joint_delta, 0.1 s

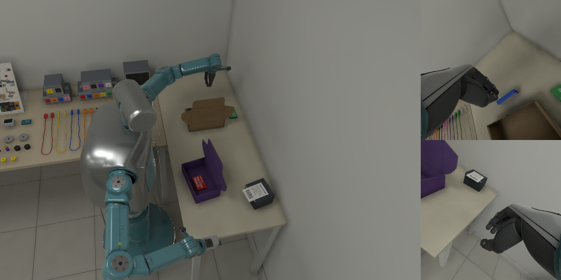R joints 97 87 -111 117 84 -33 14, 422 -334 921, -7 20 -98, 94 34 0, 26, tips 15 27 124, 21 67 125, 4 68 125. L joints 47 70 -20 77 45 -115 96, 402 628 1004, 2 -23 -97, 36 -90 22, 0, tips 14 -42 123, 22 -50 125, 4 -49 124. Torso joints 315. Base. Camera 359 -924 2387, 3 63 -78, 100 2 6

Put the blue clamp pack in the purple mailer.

R500500500501500500500501t500500500i500500500m500500500 L482514487514515518521501t501492497i499505498m500502499 B500500500
